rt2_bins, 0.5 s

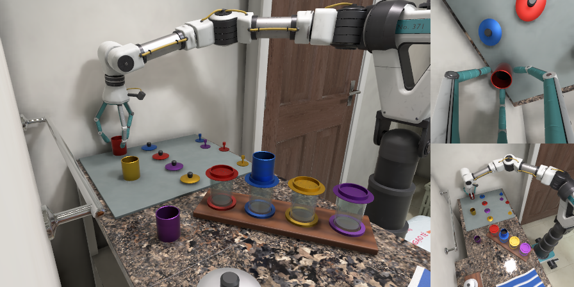R 614 -657 969, 1 -16 -99, 87 49 -7, 62, tips 0 -38 200, 32 19 200, -32 19 200. Base. Camera 880 296 1310, -55 -76 -35, -81 58 1

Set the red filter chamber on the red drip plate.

0 128 128 128 128 128 128 184 128 135 128 124 125 128 133 125 128 128 128 128
